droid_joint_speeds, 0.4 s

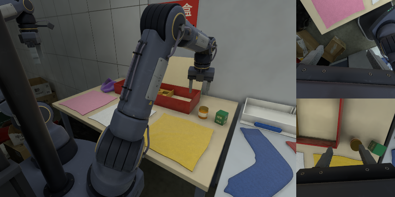R joints -16 26 -35 77 -2 67 -19, 533 -340 137, 16 2 -99, 6 -100 0, 65. L joints -2 -18 -7 87 -23 107 -53, 250 380 304, 0 0 -100, -64 -77 0, 110. Torso joints 363. Base. Camera -185 -408 433, 81 39 -44, 42 -91 -3

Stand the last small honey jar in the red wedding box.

[0.21, 0.06, -0.02, 0.13, 0.07, -0.23, -0.07, 0.41, 0.00, 0.00, 0.00, 0.00, 0.00, 0.00, 0.00, 0.00, 0.000, 0.000, 0.000, 0.000]
